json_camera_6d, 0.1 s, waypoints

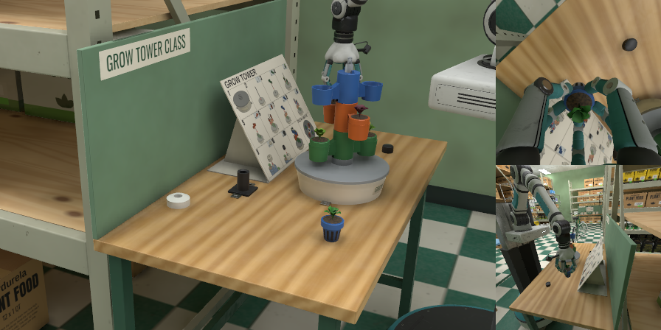R 288 -239 1921, -2 93 37, -40 34 -85, 45, tips 0 -29 147, 29 -9 147, 18 26 146, -18 25 146, -28 -9 146. Base. Camera 655, 2 -93 -37
{"arm": {"position": [0.288, -0.239, 1.921], "rotation": [0.914, 0.167, -0.369, -0.405, 0.336, -0.850], "gripper": 0.045, "thumb": [0.000, -0.029, 0.147], "index": [0.029, -0.009, 0.147], "middle": [0.018, 0.026, 0.146], "ring": [-0.018, 0.025, 0.146], "little": [-0.028, -0.009, 0.146]}, "base": [0.000, 0.000, 0.000]}

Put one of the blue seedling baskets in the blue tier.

{"arm": {"position": [0.296, -0.252, 1.832], "rotation": [0.931, 0.148, -0.333, -0.364, 0.334, -0.869], "gripper": 0.030, "thumb": [0.000, -0.011, 0.139], "index": [0.006, -0.001, 0.135], "middle": [0.005, 0.005, 0.134], "ring": [-0.002, 0.007, 0.135], "little": [-0.008, -0.002, 0.135]}, "base": [0.000, 0.000, 0.000]}
